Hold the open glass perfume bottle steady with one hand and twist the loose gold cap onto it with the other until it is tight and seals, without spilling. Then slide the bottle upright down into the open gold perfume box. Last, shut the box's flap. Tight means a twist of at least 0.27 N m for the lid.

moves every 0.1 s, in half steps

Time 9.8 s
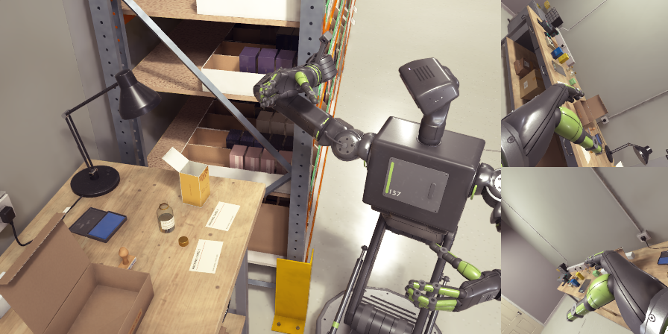C537 R520635503498508400401486500096t515488623i521606624m504606625r487607622l472604602e513681602 L585679409418491556557494582096t515512623i521394624m504394625r487393622l472396602e673743432

R502498501 L502498501
hold
Ri501500500r500489501l500498501
Ri502500500m501500500r500458494l502476507
Rm502500500r502436467l506446496
R504498500m502500500r503447447l507438468
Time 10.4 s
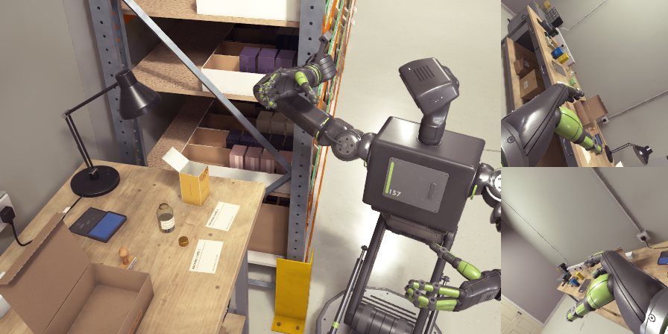C537 R520635503498508400401486500096t515488623i523605624m505606625r488565615l474579609e513681602 L585679409418491556557494582096t515512623i521394624m504394625r487393622l472396602e673743432

Ri501500500r502475452l504460454
hold
Rl501500485
Rr500500498l501500497
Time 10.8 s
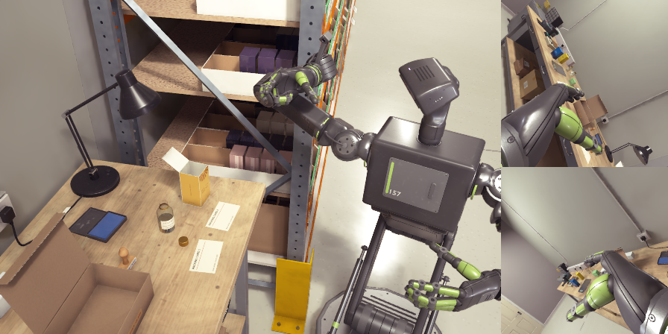C537 R521635503498508400401486500096t515488623i524605624m506606625r490540567l478539564e513681602 L585679409418491556557494582096t515512623i521394624m504394625r487393622l472396602e673743432

Rr500500499l501500498
R502498501 Li501500500r500511501l500502501
Rl500500498 Li502500500m501500500r500542494l502524507
Rl500500498 Lm502500500r502564467l506554496
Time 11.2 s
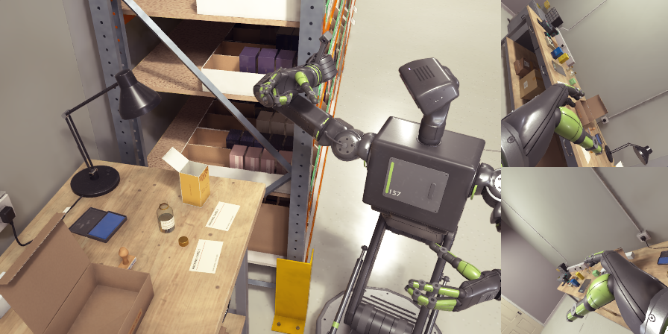C537 R520635503498508400401486500096t515488623i524605624m506606625r490540566l478539561e513681602 L585679409418491556557494582096t515512623i522395624m504394625r487420621l473409608e673743432

Li502500500r503553448l507562468
Lr502525452l504540454
Ll502514464
hold
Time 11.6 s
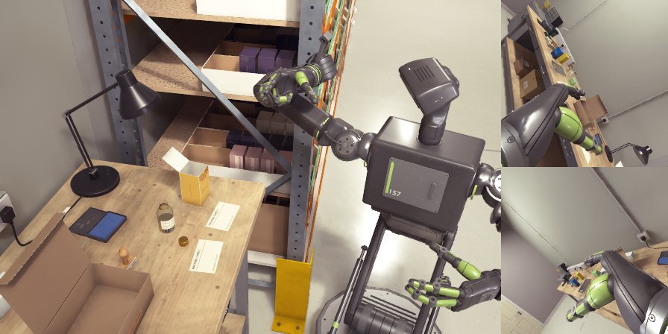C537 R520635503498508400401486500096t515488623i524605624m506606625r490540566l478539560e513681602 L585679409418491556557494582096t515512623i524395624m506394625r490460568l478462565e673743432

Rt500501500i500499500m500499500 Lr500500498l501500497
R493508500501502498500t500512501i500492501m500488500 Lr500500499l501500498
R477524503504506498500 Ll501500498
R459540506509514493500t500507501i500493501m500490500
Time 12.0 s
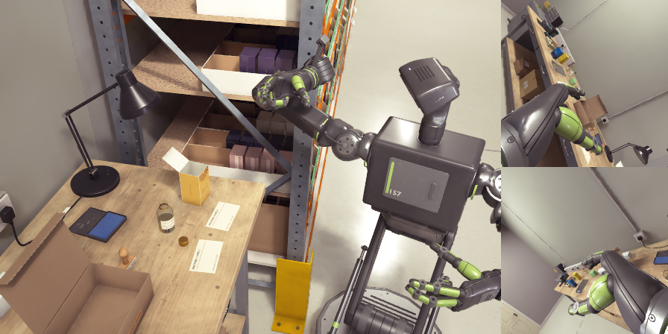C537 R517639503495510401401487503083t515498624i524598625m506596625r490540566l478539560e512684601 L585679409418491556557494582096t515512623i524395624m506394625r490460566l479462562e673743432

R445554507513522489500t500504500i500495500 Ll500500498
R438564507515526486500t500506501m500497500r500500499l501500499
R435566508515528486500t501520501i500490501m500491500r500500497l501500497
R432568508515528486500t500507501i500497501m500496500r500500499l500500499 Ll500499499
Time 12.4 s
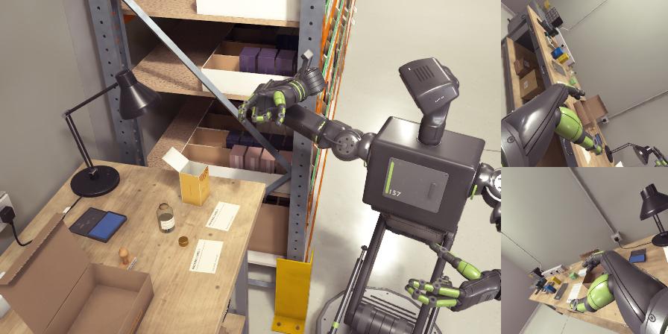C537 R502654505478522405402496521065t515509625i524590626m506589625r490540565l479539559e509689599 L585679409418491556557494582096t515512623i524395624m506394625r490460566l479462561e673743432

R432568508517528487500t500495499i500501500m500502500r500500501
R432568508517528487500l500500501
R434566509515528486500
R435566512515530486500 L504498500
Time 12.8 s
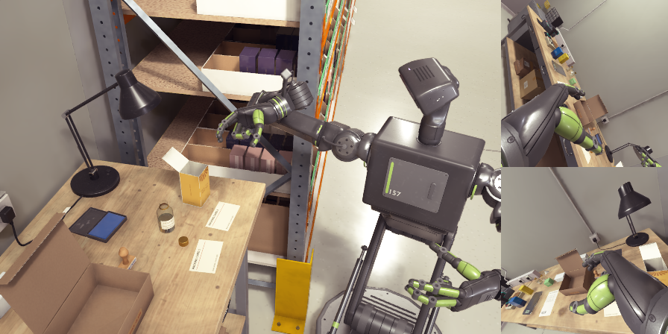C537 R486670507463537415409502541077t515501624i524593626m506593625r490540566l478539559e506696596 L584679409418491556557494582096t515512623i524395624m506394625r490460566l478461560e673743432

R433566514515530486500
R433568514516528484500
R435570515516528484500
R437566516517528487500
